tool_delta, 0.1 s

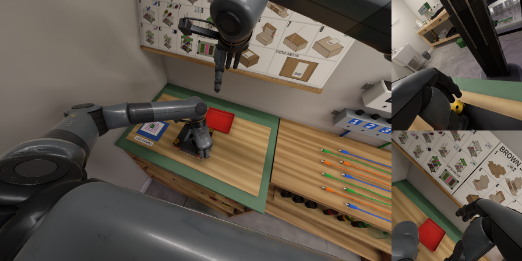R 77 261 377, 0 100 0, 27 0 96, 96, tips 17 -13 122, 29 106 123, 6 107 125, -18 107 121. L 21 610 297, 0 100 -1, -39 1 92, 35, tips 17 -21 123, 26 -72 125, 6 -72 124, -13 -40 67. Base. Head 16 56. Camera 714, 0 83 56, 100 0 0

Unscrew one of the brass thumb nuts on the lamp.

R501499499 L501500500500500501501t500500500i500500500m500501500r500500500 B500500500 E500500
